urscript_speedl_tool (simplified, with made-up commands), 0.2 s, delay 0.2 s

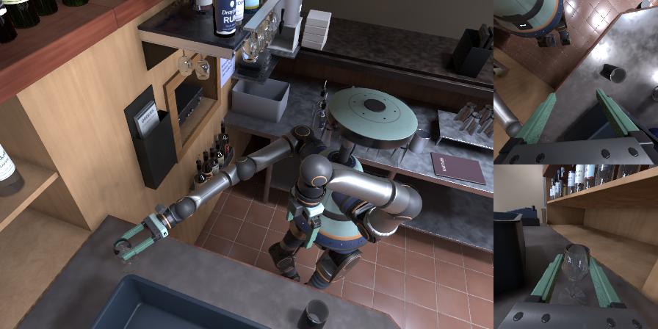R -345 912 507, -76 9 -65, -65 0 76, 50. L 167 719 466, 0 100 0, 43 0 -90, 80. Camera 1020, 3 72 70, 100 -4 0

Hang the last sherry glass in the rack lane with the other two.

right: speedl(in_tool([0.081, 0.013, -0.116, -0.22, 0.21, 0.53]), a=5)
right: rq_move(111)
left: speedl(in_tool([0.000, 0.000, 0.000, 0.00, 0.00, 0.00]), a=5)
left: rq_move(0)
